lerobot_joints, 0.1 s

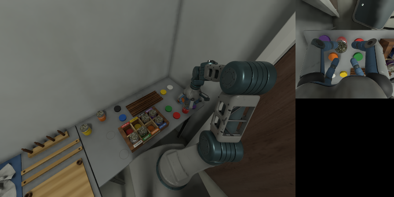R joints 89 -70 17 115 0 48 -83, 391 -280 116, 0 1 -100, 44 90 0, 61, tips 0 -40 157, 40 0 157, 0 40 158, -40 0 158. Torso joints 540. Base. Camera 12 139 757, 61 -20 -77, -31 -95 0
{"j1.pos": 88.9, "j2.pos": -69.5, "j3.pos": 17.0, "j4.pos": 114.8, "j5.pos": -0.3, "j6.pos": 48.4, "j7.pos": -82.7, "grip.pos": 38, "thumb_x.pos": 0.0, "thumb_y.pos": -40.0, "thumb_z.pos": 157.3, "index_x.pos": 40.3, "index_y.pos": 0.0, "index_z.pos": 157.3, "middle_x.pos": 0.0, "middle_y.pos": 40.1, "middle_z.pos": 157.6, "ring_x.pos": -40.2, "ring_y.pos": 0.0, "ring_z.pos": 157.7, "t1.pos": 540.0, "forward.pos": 0.0, "left.pos": 0.0, "turn_left.pos": 0.0}

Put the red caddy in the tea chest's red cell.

{"j1.pos": 89.0, "j2.pos": -68.1, "j3.pos": 19.2, "j4.pos": 113.9, "j5.pos": 0.1, "j6.pos": 46.6, "j7.pos": -84.5, "grip.pos": 38, "thumb_x.pos": 0.0, "thumb_y.pos": -40.4, "thumb_z.pos": 157.3, "index_x.pos": 41.0, "index_y.pos": 0.0, "index_z.pos": 157.3, "middle_x.pos": 0.0, "middle_y.pos": 40.2, "middle_z.pos": 157.5, "ring_x.pos": -40.5, "ring_y.pos": 0.0, "ring_z.pos": 157.6, "t1.pos": 539.9, "forward.pos": 0.1, "left.pos": 0.0, "turn_left.pos": 0.0}
